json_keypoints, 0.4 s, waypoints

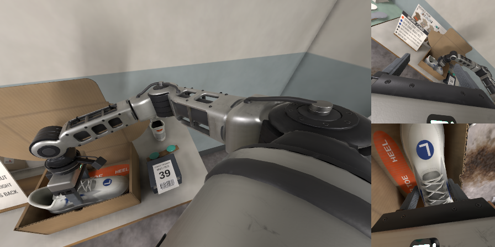R 448 56 114, -2 21 -98, -86 49 12, 69. L 252 303 488, 82 -31 -48, -17 -94 31, 110. Base. Head -48 44. Camera 95 -61 552, 48 -54 -69, -75 -67 0
{"right": {"points": [450.3, 30.6, 230.8, 486.9, 34.0, 108.1, 410.0, 77.9, 118.9]}, "left": {"points": [153.9, 340.5, 545.6, 241.1, 242.5, 508.0, 263.4, 364.1, 467.7]}, "base": [0.0, 0.0, 0.000], "head": [-0.842, 0.760]}

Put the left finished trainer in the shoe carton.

{"right": {"points": [449.5, 30.3, 195.3, 482.0, 36.1, 73.2, 413.3, 75.3, 82.8]}, "left": {"points": [153.5, 340.4, 545.4, 240.8, 242.4, 507.9, 263.1, 363.9, 467.6]}, "head": [-0.840, 0.760]}
